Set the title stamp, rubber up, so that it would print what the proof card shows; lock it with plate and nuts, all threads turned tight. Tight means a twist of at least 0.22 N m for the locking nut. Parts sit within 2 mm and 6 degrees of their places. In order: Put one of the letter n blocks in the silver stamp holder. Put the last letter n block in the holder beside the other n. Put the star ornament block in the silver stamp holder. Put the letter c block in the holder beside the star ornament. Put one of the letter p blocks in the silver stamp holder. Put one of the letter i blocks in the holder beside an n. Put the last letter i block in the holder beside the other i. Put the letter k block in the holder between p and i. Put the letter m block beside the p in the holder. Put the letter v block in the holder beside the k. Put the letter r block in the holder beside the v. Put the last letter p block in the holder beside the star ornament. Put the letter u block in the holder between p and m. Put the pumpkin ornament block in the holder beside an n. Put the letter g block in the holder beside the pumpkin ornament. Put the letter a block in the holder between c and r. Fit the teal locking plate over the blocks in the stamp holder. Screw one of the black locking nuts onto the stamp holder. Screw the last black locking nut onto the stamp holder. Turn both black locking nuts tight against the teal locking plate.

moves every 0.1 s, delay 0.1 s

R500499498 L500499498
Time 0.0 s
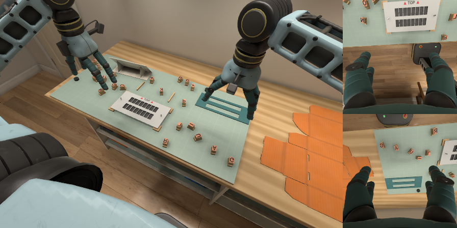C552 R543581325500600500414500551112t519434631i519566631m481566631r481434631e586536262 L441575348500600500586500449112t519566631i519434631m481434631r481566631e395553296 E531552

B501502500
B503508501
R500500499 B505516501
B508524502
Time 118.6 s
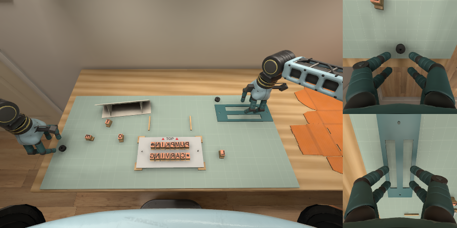C557 R584634348500600500501500400048t519467633i519531632m481531632r481468633e612554280 L389637304500600500501500400034t519525631i519474631m481475631r481525631e375546238 E500557

Rt500477497i500525497m500525497r500475497
hold
hold
hold
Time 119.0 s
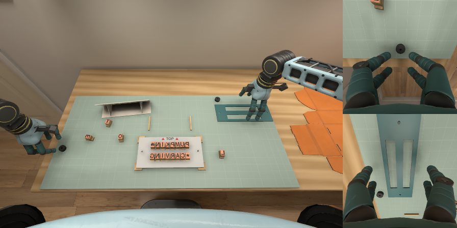C557 R584634348500600500501500400109t519437632i519562632m481562632r481438632e612554280 L389637304500600500501500400034t519525631i519474631m481475631r481525631e375546238 E500557

R500501499t500505500i500495500m500495500r500505500
R500502499t500512500i500488500m500489500r500511500
R499503499m500489500r500511500
R499504499t500510499i500489499m500490499r500510499
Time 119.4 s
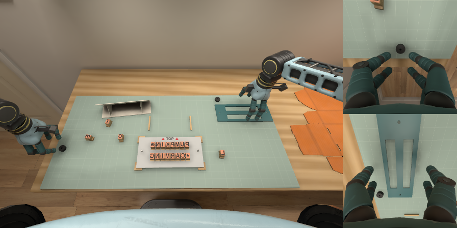C557 R584635348500600500501500400100t519442632i519558632m481559632r481441632e612554281 L389637304500600500501500400034t519525631i519474631m481475631r481525631e375546238 E500557

R499505499t500510499i500490499m500490499r500510499
R499506499t500511497i500489497m500489498r500510499
R499506499t500512490i500488490m500488492r500511493
R499506499t500517483i500485485m500486486r500513487
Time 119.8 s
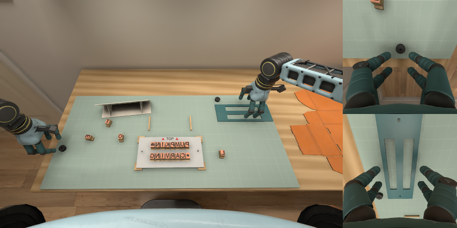C557 R584637348500600500501500400074t519455630i519545630m481546630r481453631e611554281 L389637304500600500501500400034t519525631i519474631m481475631r481525631e375546238 E500557

R499506499t500515484i500484484m500484483r500517483
R499506500t500511488i500488487m500487486r500514485
R499506500t500508493i500491491m500490490r500510489
R499506499t500502497i500494494m500493494r500508493
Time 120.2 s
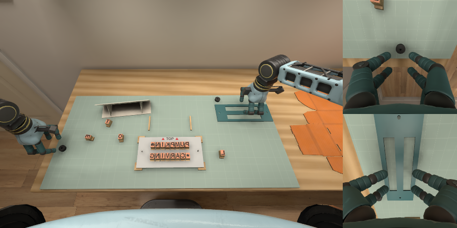C557 R583639348500600500501500400039t519473612i519528613m481529614r481471614e611555281 L389637304500600500501500400034t519525631i519474631m481475631r481525631e375546238 E500557

R500505499t500503498i500498497m500498497r500502497
R500505499i500497498m500498498r500503498
R500505499m500498499
R500506499t500504498i500493497m500493497r500507497
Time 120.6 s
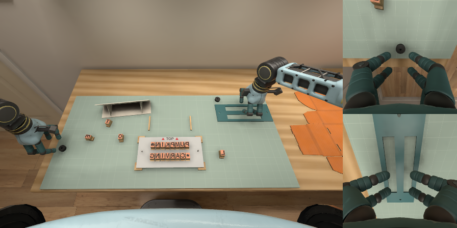C557 R583641348500600500501500400032t519476609i519525609m481525610r481475610e610556282 L389637304500600500501500400034t519525631i519474631m481475631r481525631e375546238 E500557

R501506499t500501500i500499500m500499500r500501500
R501506499
R500506499t500498501r500498501
R500506499
